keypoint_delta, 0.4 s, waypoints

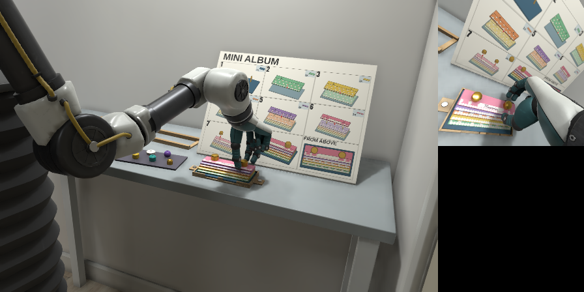R 77 349 812, 1 100 0, 61 -1 79, 35, tips 15 21 124, 24 71 125, 6 72 125, -10 41 61, -22 40 57. Base. Camera 390, 2 36 93, 100 -4 0

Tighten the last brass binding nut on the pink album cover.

R500498500498499496504499503t500496500i499506500m500505500r500500503l501500503 B500500500
